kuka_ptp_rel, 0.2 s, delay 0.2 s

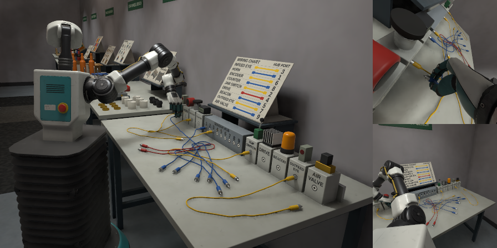R joints -30 136 78 -61 88 -33, 418 -487 74, 0 0 -100, -87 -50 0, 9, tips 15 36 123, 23 60 125, 6 61 125, -10 43 56, -22 42 51. Torso joints 193. Base. Camera -1227 -650 522, 95 6 -29, 7 -100 3

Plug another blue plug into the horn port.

PTP_REL {A1 0.18, A2 -0.16, A3 0.14, A4 -0.16, A5 0.03, A6 0.06}
GRIP(0.0)
SET_base({forward 12.4, left 7.8, turn_left 0.47})
